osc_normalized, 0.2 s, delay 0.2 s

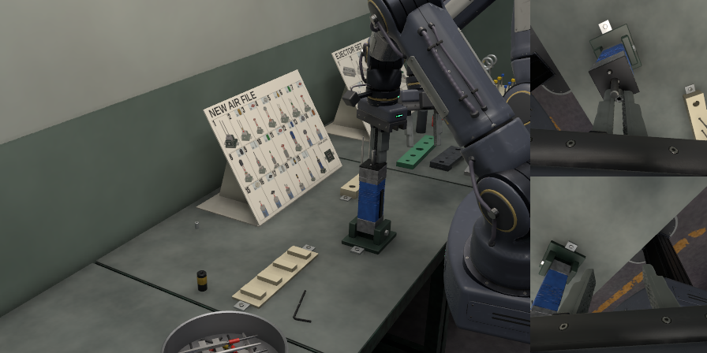R 289 -303 181, -17 30 -94, -86 -50 0, 55. L 356 -136 199, 0 0 -100, 78 -62 0, 9. Base. Camera 77 1126 721, 36 -84 -41, -92 -39 -2

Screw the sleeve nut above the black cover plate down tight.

[0.000, 0.000, 0.000, 0.000, 0.000, 0.000, 0.00, -0.003, 0.000, 0.000, 0.002, -0.003, -0.017, 0.99, 0.000, 0.000, 0.000]
